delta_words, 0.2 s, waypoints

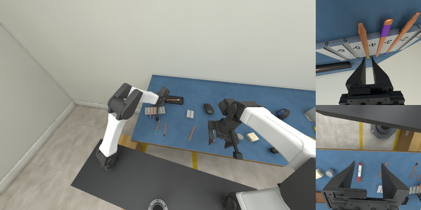R 309 553 179, 0 100 -5, -97 1 23, 75. L -14 680 545, -13 71 69, -99 -11 -8, 18. Camera 701, 0 78 63, 100 0 0

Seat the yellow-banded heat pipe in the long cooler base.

R right 0 tipaway 0 L right 0 open 2
